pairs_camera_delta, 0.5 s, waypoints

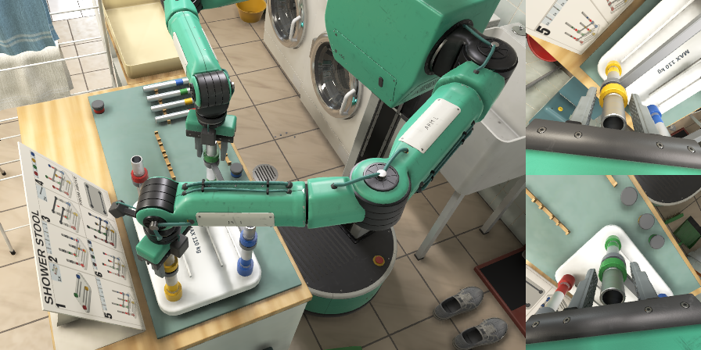R -128 -54 1134, -8 62 78, 99 15 -1, 48. L -196 178 944, -9 62 78, 48 -66 58, 48. Base. Camera 1906, 8 -62 -78

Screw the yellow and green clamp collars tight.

R: position x=+0 y=+0 z=+0 rotation rx=+5.2 ry=-39.8 rz=-50.1 | L: position x=+0 y=+0 z=-1 rotation rx=+5.6 ry=-39.5 rz=-50.0 | base forward=+0 left=+0 turn_left=+0.0
